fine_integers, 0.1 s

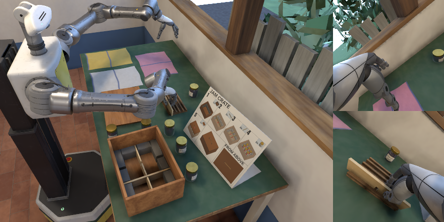R 651 100 44, 0 -1 -100, 97 23 -1, 3, tips 17 39 134, 24 58 135, 6 57 135, -11 56 132. L 710 461 302, 0 0 -100, -100 -10 0, 104, tips 9 10 133, 25 -112 135, 6 -113 135, -11 -113 131. Base. Camera 405 -1022 1046, 15 72 -68, 98 -19 2
65148,10017,4380,-19548,-24593,105,254,1671,3914,13365,2387,5830,13507,603,5747,13500,-1096,5640,13192,70965,46129,30197,23233,-21121,47,10370,877,990,13310,2488,-11240,13487,650,-11261,13530,-1132,-11315,13132,0,0,0

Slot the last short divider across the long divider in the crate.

65158,10020,4379,-19558,-24581,99,0,1858,6345,12390,2174,4446,12920,609,4970,13125,-1102,5105,12979,70965,46115,30204,23234,-21122,47,10370,877,990,13309,2488,-11240,13487,650,-11261,13530,-1132,-11315,13132,8,2,1
